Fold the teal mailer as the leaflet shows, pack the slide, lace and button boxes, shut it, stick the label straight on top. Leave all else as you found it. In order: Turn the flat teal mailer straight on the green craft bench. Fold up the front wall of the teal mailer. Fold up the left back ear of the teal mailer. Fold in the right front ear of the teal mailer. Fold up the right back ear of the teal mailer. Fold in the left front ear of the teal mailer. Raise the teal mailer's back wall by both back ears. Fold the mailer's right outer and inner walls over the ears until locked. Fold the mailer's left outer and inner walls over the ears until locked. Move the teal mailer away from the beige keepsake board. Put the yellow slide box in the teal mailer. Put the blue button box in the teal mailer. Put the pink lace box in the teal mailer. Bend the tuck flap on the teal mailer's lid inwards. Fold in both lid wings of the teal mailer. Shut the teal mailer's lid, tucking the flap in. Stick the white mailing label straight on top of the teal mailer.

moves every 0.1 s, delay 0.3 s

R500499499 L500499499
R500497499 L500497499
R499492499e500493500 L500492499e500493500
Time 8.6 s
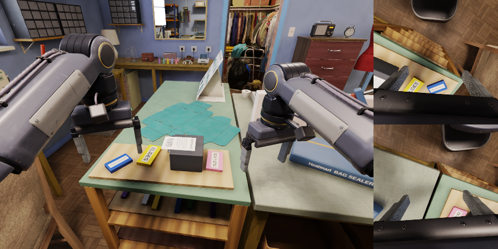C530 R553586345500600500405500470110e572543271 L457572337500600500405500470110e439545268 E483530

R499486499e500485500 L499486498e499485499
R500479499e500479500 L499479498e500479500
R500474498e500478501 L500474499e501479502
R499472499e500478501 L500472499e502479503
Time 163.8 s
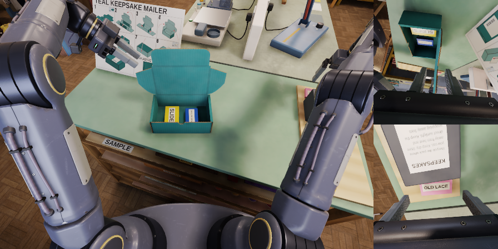C555 R638621385504599513406500535110e584568319 L462589375571571499498503600037e442544300 E500554

R500524502e498511507
R500516500e497507505
R500508499e498504503
R499503499
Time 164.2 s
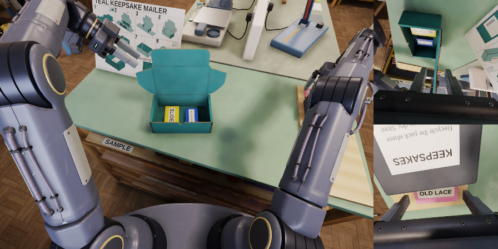C555 R639636389505599513406500534110e585575322 L462589375571571499498503600037e442543300 E500554

hold
R499499499500500500497
hold
hold
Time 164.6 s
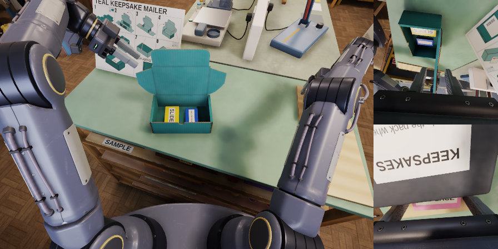C555 R640641389505599513406500534110e584577324 L462589375571571499498503600037e442543300 E500554

hold
R499499499500500500497
hold
R500499499500500500497
hold
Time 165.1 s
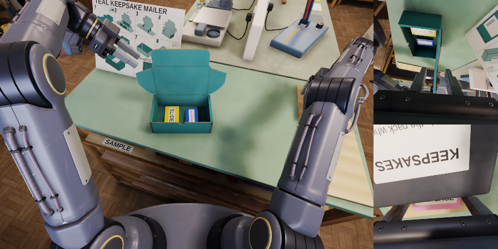C555 R640641389505599513406500534107e584577324 L462589375571571499498503600037e442544300 E500554

R499499499501500500497
hold
R499499499500500500497
hold
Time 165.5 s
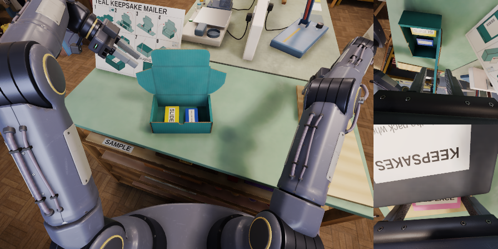C555 R640641389505599513406500534101e584577324 L462589375571571499498503600037e442543300 E500554

hold
hold
R501476499501500500500
R501453500503500499500
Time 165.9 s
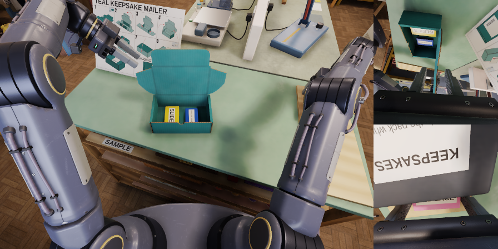C555 R639641389505599513406500534098e584577324 L462589375571571499498503600037e442543300 E500554

R499441499506500498500
R494446497508500497500
R478464492505498498500
R462481486502496499500
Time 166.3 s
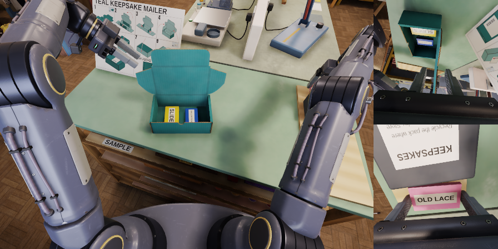C555 R640629390506599516406500534098e585574322 L462589375571571499498503600037e442543300 E500554

R450493483499495500500e459463482
R446497481498494500500e460468480
R444498480498494500500e464471477
R445499480498494501500
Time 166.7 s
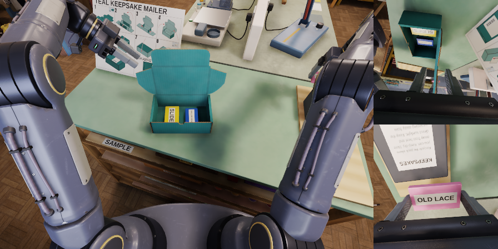C555 R632616387507597522405500531098e576559314 L462589375571571499498503600037e442544300 E500554

R447499481498495501500
R445499480497495501500
R445498480498495500500
R445499481498494500500e477486475
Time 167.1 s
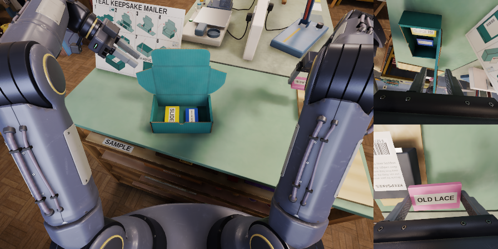C555 R607615378505598521402500522098e561545304 L462589375571571499498503600037e442544300 E500554

R446499481498494501500e479489477
R447499481498495501500
R446499481498495501500
R446499482498494500500
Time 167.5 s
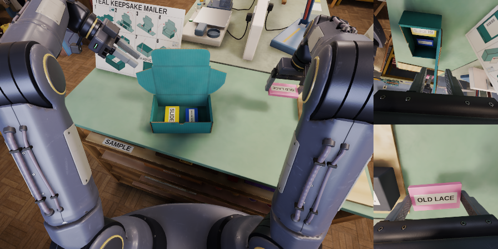C555 R584615370503598518401501514098e552537291 L462589375571571499498503600037e442544300 E500554

R447500485498494500500
R446501487498495501500e479499489
R445502491
R443503495499498500500
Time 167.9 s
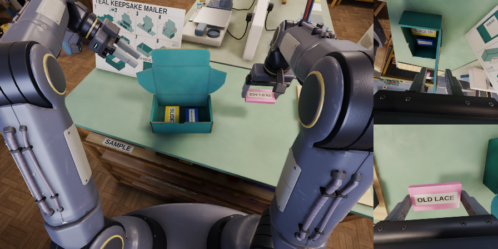C555 R561615362501599516400500506098e545533281 L462589375571571499498503600037e442544300 E500554

R444505498500498500500
R445505499
R445505500500498501500
R445505500e470510502
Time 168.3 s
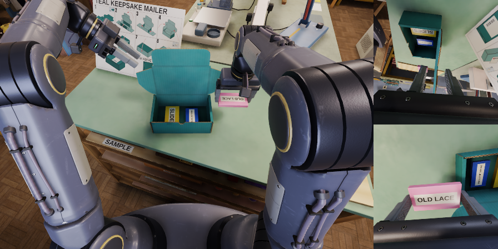C555 R537617359501599514400500502098e536534276 L462589375571571499498503600037e442544300 E500554

R445505500500498500500
R445506499
R456514500
R470524500500499501500
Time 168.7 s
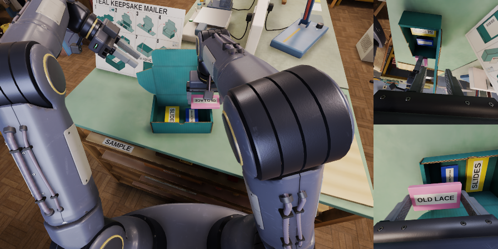C555 R517619359500599514400500500098e524537276 L462589375571571499498503600037e442544300 E500554

R485535501
R497540501
R501532500e490510509
R502521499
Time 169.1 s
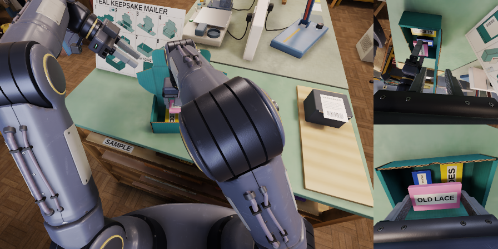C555 R497627359500599514400500498098e514542278 L462589375571570499498503600037e443544300 E500554

R501508499
R501503499
hold
hold
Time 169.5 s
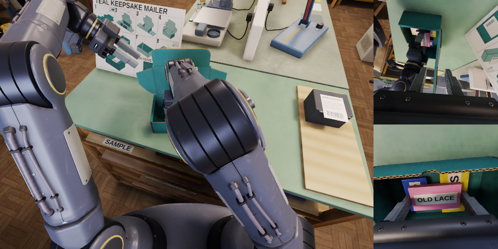C555 R497639360500599514400500498098e510546282 L462589375571570499498503600037e442544300 E500554

R501499499500500500512
hold
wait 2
R501487499
R501466499
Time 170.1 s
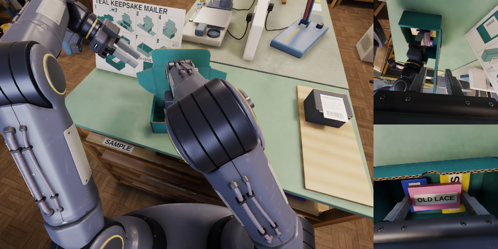C555 R496640360500599514400500498099e510546282 L462589375571570499498503600037e442544300 E500554

R501451500501498500496
R501450501501496500500
R503459502501492501484
R504468504501486502500
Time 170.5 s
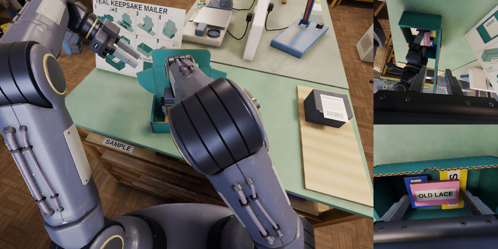C555 R497634360500599514400500498110e511545280 L462589375571570499498503600037e442544300 E500554

R504476504502482502488e516493501
R504478504502481502500
R504477504502481502487
R504477505502482502500
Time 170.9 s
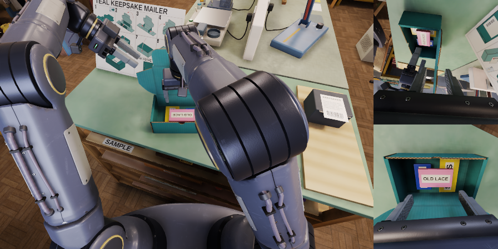C555 R497616361496599515401498486094e519540278 L462589375571570499498503600037e442544300 E500554

R504476505502481502488
R504477504502481502500
R505477504502482502488
R505477504502482502500
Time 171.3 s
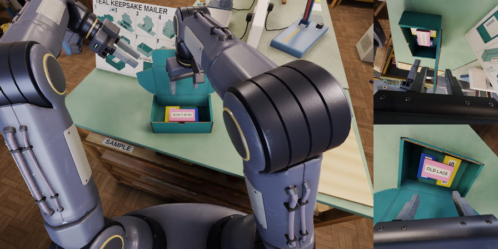C555 R499606363489598516409497459069e526537279 L462589375571570499498503600037e442544300 E500554

R504476505502481502488
R504476504502481502500
R504477504502481502488
R505477504502481502500
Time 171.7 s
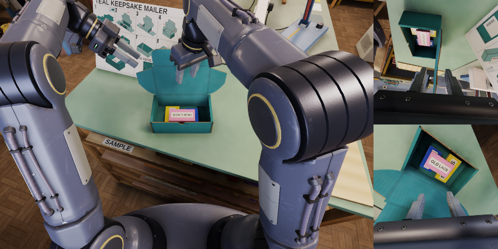C555 R500597365482597515423496436045e533536281 L462589375571570499498503600037e442544300 E500554

R504477504502481502489
R504477503502482502500
R504479505502481502491e502507515 L505504499501500500497
R503483508502482502500 L513512500
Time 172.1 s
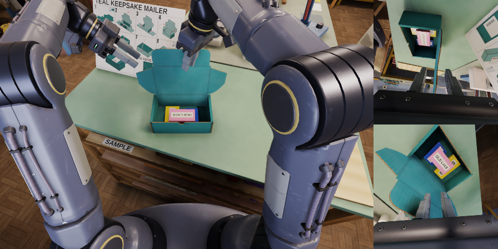C555 R502587368476596512445496417020e538536286 L462589375571571499498503600037e442544300 E500554

R502488512504482502500 L519518501
R502494517505482502500 L521520502500500501496
R501498519506482502500 L521520501501500501496
R500501520506482501500 L520520501
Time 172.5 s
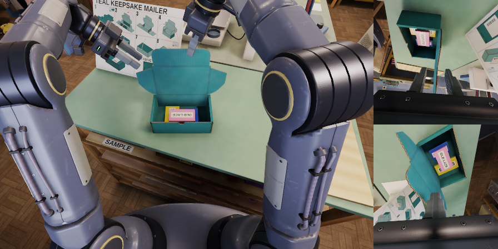C555 R503578370471595507469498405000e539539292 L464591375571570500498502600036e443543300 E500554

R499507518502486501500 L516515500501500500470
R498518515495493501500 L507507500
R498520510493498501500
R500511503496500500500 L500499499
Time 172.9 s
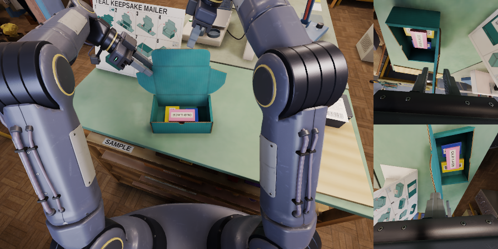C555 R503577378467594506496505400000e539544301 L473600376570571500498501600030e446543300 E500554

R500501499499500500500
hold
hold
hold
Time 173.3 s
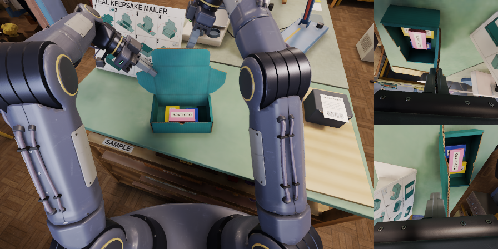C555 R502583383466594498502499400000e538553311 L474602376571571500498501600002e447544300 E500554

hold
R501499498
hold
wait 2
R501499486
